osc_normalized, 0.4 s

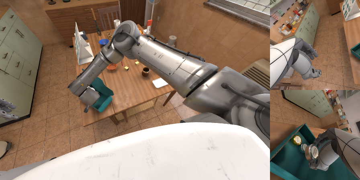R 522 196 140, 32 -24 -92, 71 70 6, 49, tips 13 18 134, 25 84 135, 7 83 135, -11 46 61. L 360 440 388, 0 -1 -100, -77 -64 0, 43, tips 14 -21 134, 25 -80 135, 7 -80 135, -11 -81 132. Base. Head -15 58. Camera 120 -14 749, 51 -14 -85, -26 -97 0

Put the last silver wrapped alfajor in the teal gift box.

[0.095, -0.096, -0.358, 0.008, -0.001, 0.012, 0.34, 0.000, 0.000, 0.000, 0.000, 0.000, 0.000, 0.000, 0.000, 0.000, 0.000, 0.000, 0.000, 0.001, 0.002, -0.001, 0.000, 0.000, 0.000, 0.17, 0.000, 0.000, 0.000, 0.000, 0.000, 0.000, 0.000, 0.000, 0.000, 0.000, 0.000, 0.000, 0.000, 0.000, 0.000, 0.000, 0.000]
